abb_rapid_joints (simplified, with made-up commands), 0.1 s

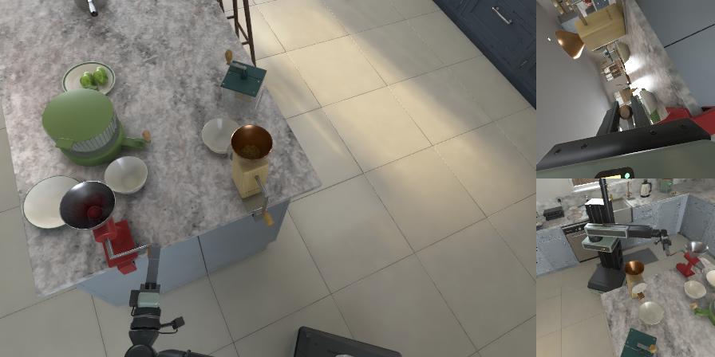R joints -93 192 94 77 10, 258 779 127, 96 27 -7, -12 16 -98, 25. Torso joints 510. Camera 52 508 1097, 47 3 -88, 24 -97 9
MoveAbsJ [-93.1,191.6,94.4,77.5,10.1], v10, fine, tool0;
g_MoveTo 24.9;
Set_torso [510.1];

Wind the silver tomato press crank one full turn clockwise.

MoveAbsJ [-93.2,193.9,101.9,75.4,25.3], v300, fine, tool0;
g_MoveTo 21.6;
